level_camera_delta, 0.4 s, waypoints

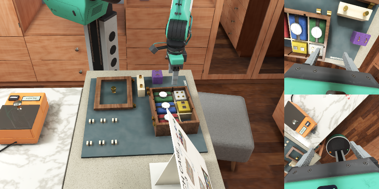R -577 449 925, 0 100 0, -84 0 54, 110. L 136 681 897, 0 100 0, -9 0 100, 70. Base. Camera 796, 1 66 75, 100 -1 0

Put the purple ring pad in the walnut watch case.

R501500499500500500500 L443517601501502501503 B500500500
